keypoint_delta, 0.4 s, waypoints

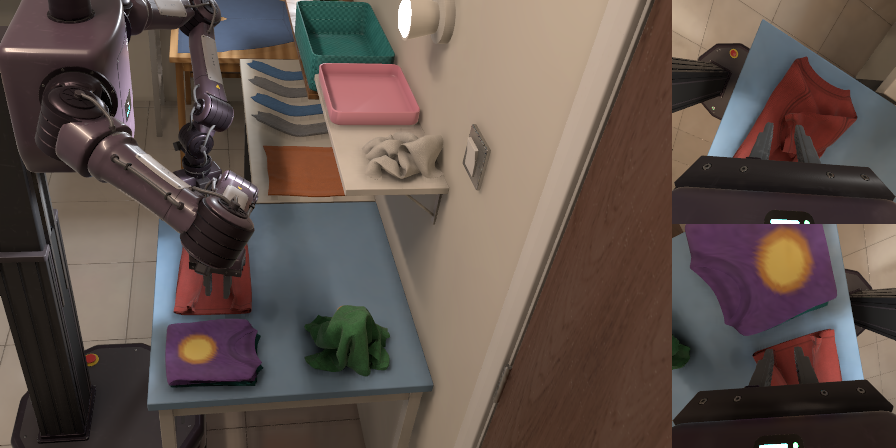R -158 1111 1104, -1 100 0, -99 -1 13, 29. L -242 1121 1396, 0 100 0, 84 0 54, 30. Base. Camera 1203, 6 63 77, 100 -9 0

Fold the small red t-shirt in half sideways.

R552503497490502524484497484 L502499440505501484490500523 B500500500
